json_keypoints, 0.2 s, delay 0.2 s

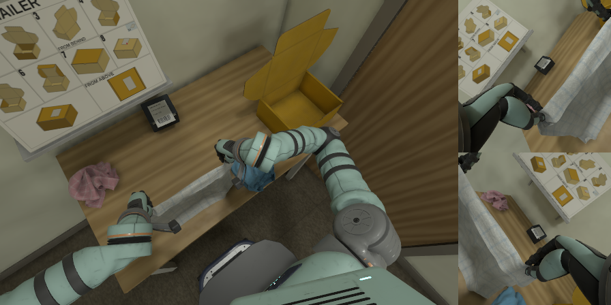R 410 -148 256, 0 0 -100, 99 17 0, 0, tips 11 33 104, 18 43 106, 3 42 105. L 416 101 258, 0 0 -100, -98 22 0, 0, tips 14 -34 104, 19 -45 106, 2 -38 104. Base. Camera 196 24 897, 32 -28 -91, -60 -80 3
{"right": {"points": [410.4, -148.0, 376.1, 400.3, -149.7, 256.1, 420.0, -146.4, 256.1], "thumb": [11.2, 33.5, 104.3], "index": [18.4, 43.0, 105.7], "middle": [2.8, 42.5, 105.1]}, "left": {"points": [416.1, 101.3, 377.6, 405.8, 103.5, 257.6, 425.4, 99.2, 257.6], "thumb": [14.3, -33.8, 103.9], "index": [19.4, -44.6, 106.0], "middle": [2.4, -38.1, 104.3]}, "base": [0.0, 0.0, 0.000]}

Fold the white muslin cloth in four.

{"right": {"points": [434.5, -148.5, 354.9, 424.8, -150.4, 234.9, 444.5, -147.1, 234.9], "thumb": [15.0, 55.1, 94.6], "index": [16.0, 27.9, 98.8], "middle": [3.8, 35.5, 101.1]}, "left": {"points": [439.3, 101.4, 356.0, 429.3, 103.5, 236.0, 448.8, 99.2, 236.0], "thumb": [15.5, -53.9, 94.8], "index": [16.1, -28.6, 98.7], "middle": [3.9, -33.0, 101.5]}, "base": [0.0, 0.1, 0.000]}
